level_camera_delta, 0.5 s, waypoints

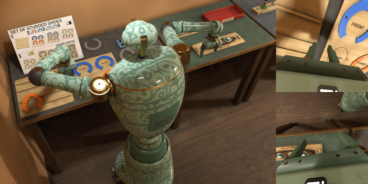R 456 1193 1332, 0 100 0, -86 0 -51, 110. L -454 1239 1166, 1 100 0, 89 0 46, 38. Base. Camera 1303, -1 77 64, 100 1 0

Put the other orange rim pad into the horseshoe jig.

R500500500500500500500 L346501375500496500500 B500500500
